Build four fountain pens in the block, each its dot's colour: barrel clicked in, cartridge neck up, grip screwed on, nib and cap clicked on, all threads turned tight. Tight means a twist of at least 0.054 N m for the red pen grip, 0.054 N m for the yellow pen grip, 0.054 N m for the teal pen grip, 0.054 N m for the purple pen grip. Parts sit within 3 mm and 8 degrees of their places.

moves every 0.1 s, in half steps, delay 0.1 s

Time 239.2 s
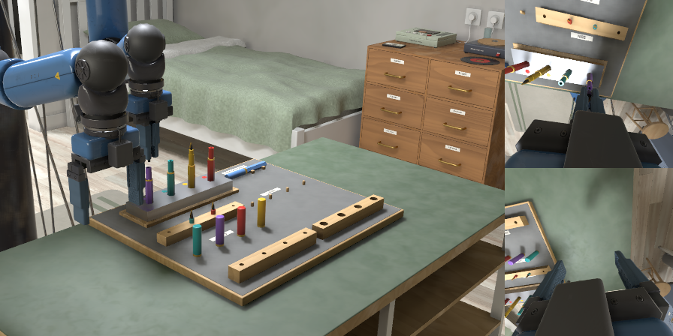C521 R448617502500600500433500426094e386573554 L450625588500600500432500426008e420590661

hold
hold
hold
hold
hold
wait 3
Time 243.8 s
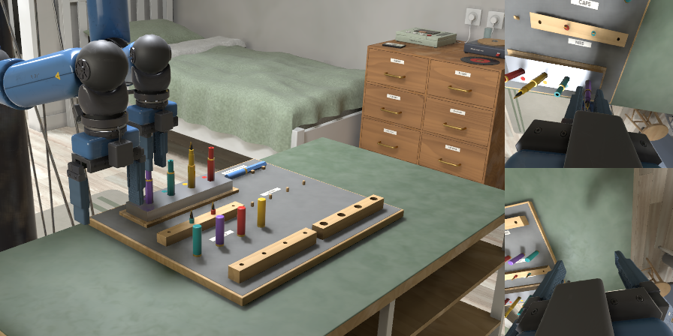C521 R448617503500600500433500426094e386573554 L455629584500600500432500426024e421589659

L577520442
L576532448
L559548462
L539556478
L518546493
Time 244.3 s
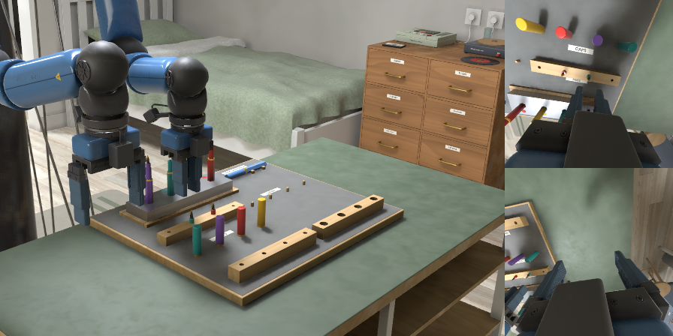C521 R448617502500600500433500426094e386573554 L473638570499600500432500426024e432585642

L504530502
L500514503
L500506503
hold
hold
hold
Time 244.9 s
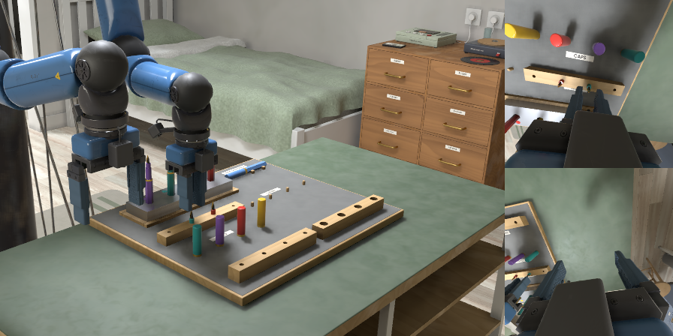C521 R448617502500600500433500426094e386573554 L474644569500600500432500426024e433585641

hold
hold
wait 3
L500520503
L498538504
L498540504
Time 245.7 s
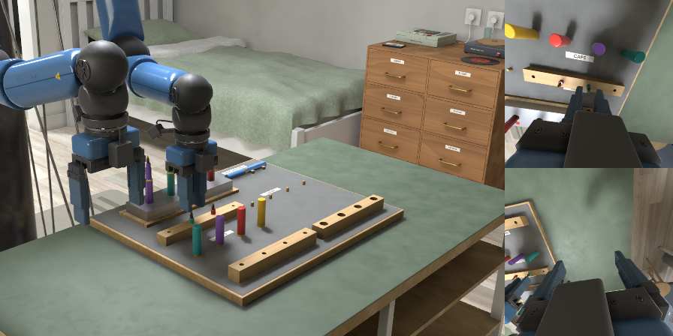C521 R448617502500600500433500426094e386573554 L474645569500600500432500426024e433585640

L500532503
L500518503
hold
hold
L500500503500500500476
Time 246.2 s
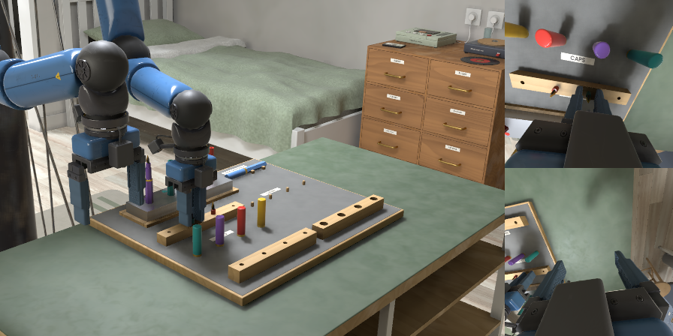C521 R448617502500600500433500426094e386573554 L474652569500600500432500426024e433585640

hold
hold
hold
hold
hold
hold
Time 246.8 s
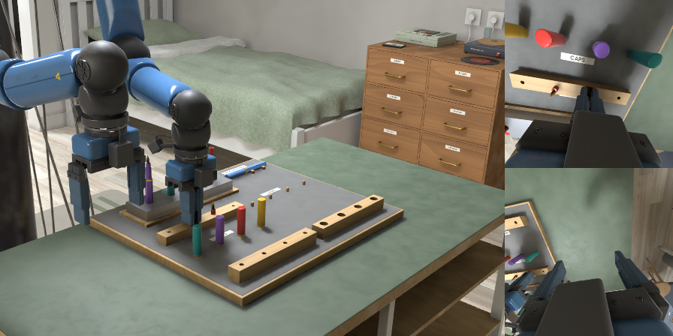C521 R448617502500600500433500426094e386573554 L474652569500600500432500426008e433585640

hold
L501486504
L499466508
L489444525
L482428544
L474424560
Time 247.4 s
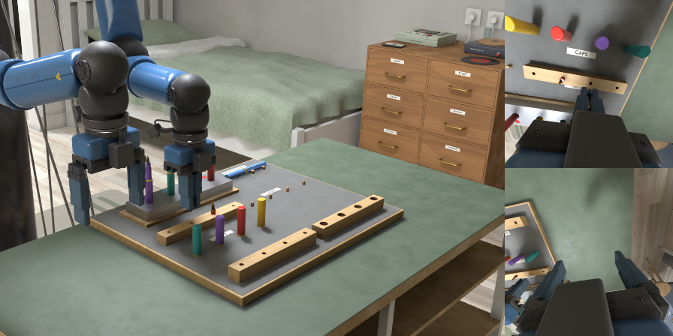C521 R448617502500600500433500426094e386573554 L473642572500600500432500426008e432586643

L469428572
L465436580
L464448582
L465468578
L472490567
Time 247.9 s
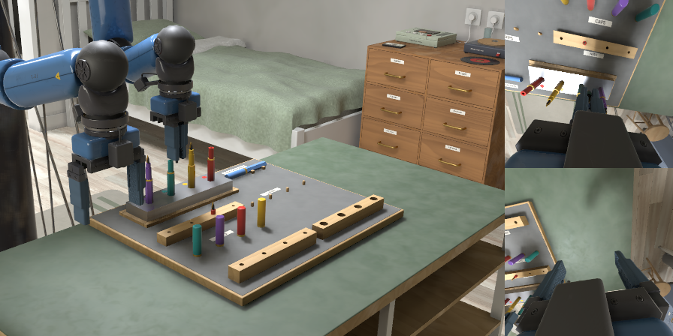C521 R448617502500600500433500426094e386573554 L464624591500600499432500426008e423589657

L482508544
L492520522
L499518508
hold
hold
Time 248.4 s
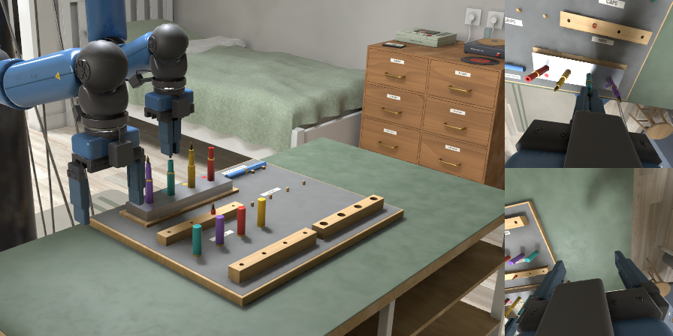C521 R448617502500600500433500426094e386573554 L460626598500600500432500426008e418590666

hold
hold
hold
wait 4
L500504503
L500508503
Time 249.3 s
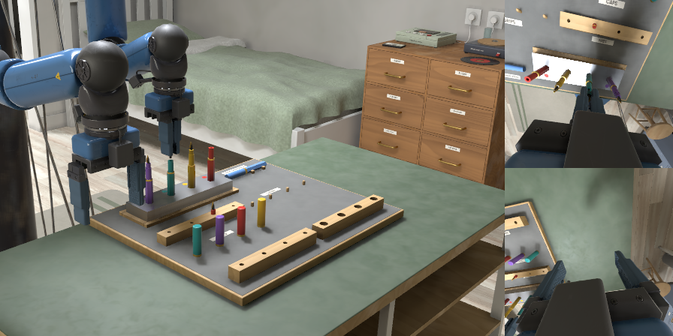C521 R448617502500600500433500426094e386573554 L460626598500600500432500426008e418590666

L501510504
L501512504
L501512504
L501512504
L501512504
